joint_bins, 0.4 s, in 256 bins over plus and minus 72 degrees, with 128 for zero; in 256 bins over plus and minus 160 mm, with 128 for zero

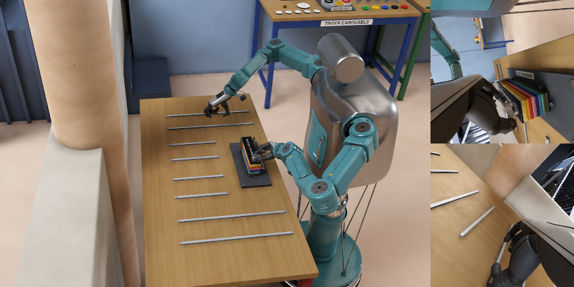R joints 89 70 -92 116 52 -58 58, 509 -321 85, 0 0 -100, 100 0 0, 32, tips 15 14 109, 16 79 110, 6 43 74. L joints 80 48 -97 137 25 -34 -16, 394 15 109, 74 -31 -60, 39 92 0, 23, tips 16 -20 124, 15 -73 125, 6 -43 74. Torso joints 298. Base. Camera 819 1476 1333, -13 -78 -61, -99 15 2

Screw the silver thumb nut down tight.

128 128 128 128 128 128 128 86 128 128 128 128 128 128 128 128 128 115 129 133 130 107 125 132 61 128 128 128 128 128 128 128 128 128 128 128 128 128
